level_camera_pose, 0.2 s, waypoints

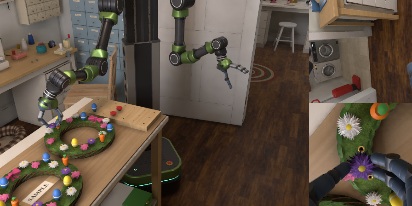R -506 811 1311, 0 100 0, 90 0 44, 28, tips 0 -22 145, 12 22 146, -12 23 147. L 486 747 1700, 60 56 -57, -41 83 39, 126, tips 0 75 145, 12 -74 147, -12 -74 147. Base. Camera 1795, 0 47 88, 100 0 0
R374703578500600500590500544028t500500500i500500500m500500500 L621687675560556443459583539126t500500500i500500500m500500500 B500500500

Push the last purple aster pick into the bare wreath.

R374704578500600500590500545013t500513496i500490497m500489497
